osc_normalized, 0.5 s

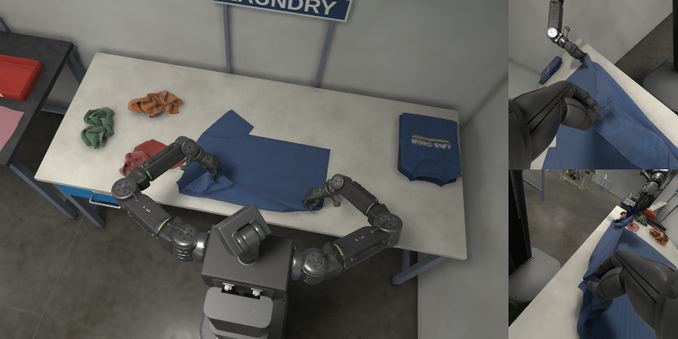R 415 -213 873, -26 0 -97, 0 100 0, 0, tips 13 40 101, 13 53 105, 2 50 105, -11 46 103, -23 47 92. L 460 235 955, -1 0 -100, 0 100 0, 0, tips 15 -40 102, 19 -51 106, 4 -50 106, -11 -43 103, -24 -44 92. Base. Camera -251 -48 2467, 45 6 -89, 18 -98 2

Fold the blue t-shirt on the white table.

[0.152, -0.004, -0.065, -0.002, 0.079, 0.002, 1.00, 0.000, 0.000, 0.000, 0.000, 0.000, 0.000, 0.000, 0.000, 0.000, 0.000, 0.000, 0.000, 0.000, 0.000, 0.000, 0.351, -0.001, -0.174, 0.000, 0.000, 0.000, 1.00, 0.000, 0.000, 0.000, 0.000, 0.000, 0.000, 0.000, 0.000, 0.000, 0.000, 0.000, 0.000, 0.000, 0.000, 0.000, 0.000, 0.000, 0.000]
